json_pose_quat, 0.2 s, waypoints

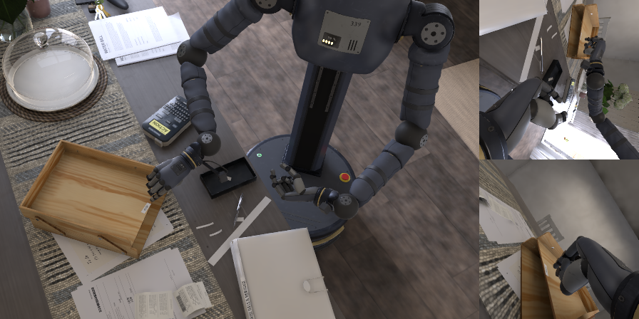R 583 -402 102, 42 -53 -73, 79 -18 59, 0, tips 21 44 80, 17 48 125, 6 44 75, -10 40 66, -22 39 60. L 401 -78 134, -61 -74 30, -39 60 69, 10, tips 15 -29 124, 15 -65 125, 6 -44 74, -10 -41 66, -21 -39 59. Camera 1285 -43 1433, -56 -10 -82, -26 96 7
{"right": {"position": [0.583, -0.402, 0.102], "rotation": [0.364, 0.768, 0.526, 0.025], "gripper": 0.000, "thumb": [0.021, 0.044, 0.080], "index": [0.017, 0.048, 0.125], "middle": [0.006, 0.044, 0.075], "ring": [-0.010, 0.040, 0.066], "little": [-0.022, 0.039, 0.060]}, "left": {"position": [0.401, -0.078, 0.134], "rotation": [0.805, 0.444, -0.392, 0.028], "gripper": 0.010, "thumb": [0.015, -0.029, 0.124], "index": [0.015, -0.065, 0.125], "middle": [0.006, -0.044, 0.074], "ring": [-0.010, -0.041, 0.066], "little": [-0.021, -0.039, 0.059]}}

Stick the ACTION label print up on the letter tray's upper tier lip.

{"right": {"position": [0.561, -0.380, 0.132], "rotation": [0.391, 0.747, 0.533, 0.077]}, "left": {"position": [0.400, -0.078, 0.135], "thumb": [0.015, -0.028, 0.124], "index": [0.016, -0.065, 0.126], "middle": [0.006, -0.043, 0.074], "ring": [-0.010, -0.041, 0.065]}}
